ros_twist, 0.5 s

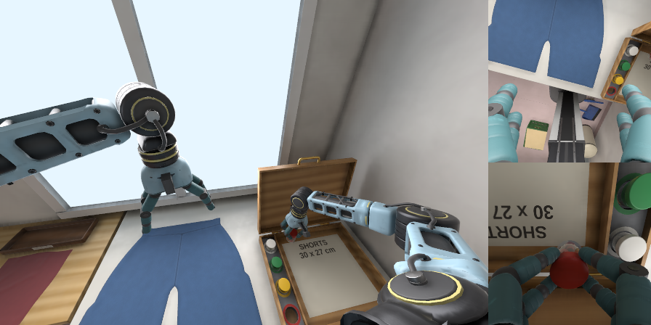R 422 -419 111, 0 0 -100, 26 97 0, 20, tips 19 -18 130, 19 18 130, -19 20 130, -19 -21 130. L 412 -15 492, 0 0 -100, 0 -100 0, 112, tips 19 66 131, 19 -66 131, -19 -66 131, -19 66 131. Base. Head -26 34. Camera 134 -41 782, 74 -36 -56, -43 -90 0

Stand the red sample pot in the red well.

right_twist: {linear: {x: -0.109, y: 0.040, z: 0.002}, angular: {x: 0.01, y: 0.01, z: 0.00}}
right_gripper: {position: 0.005}
right_thumb: {thumb_x: 0.000, thumb_y: 0.000, thumb_z: 0.000}
right_index: {index_x: 0.000, index_y: 0.000, index_z: 0.000}
right_middle: {middle_x: 0.000, middle_y: 0.000, middle_z: 0.000}
right_ring: {ring_x: 0.000, ring_y: 0.000, ring_z: 0.000}
left_twist: {linear: {x: 0.000, y: 0.000, z: 0.000}, angular: {x: 0.00, y: 0.00, z: 0.00}}
left_gripper: {position: 0.112}
left_thumb: {thumb_x: 0.000, thumb_y: 0.000, thumb_z: 0.000}
left_index: {index_x: 0.000, index_y: 0.000, index_z: 0.000}
left_middle: {middle_x: 0.000, middle_y: 0.000, middle_z: 0.000}
left_ring: {ring_x: 0.000, ring_y: 0.000, ring_z: 0.000}
cmd_vel: {linear: {x: 0.000, y: 0.000}, angular: {z: 0.000}}
head: {pan: 0.00, tilt: 0.00}
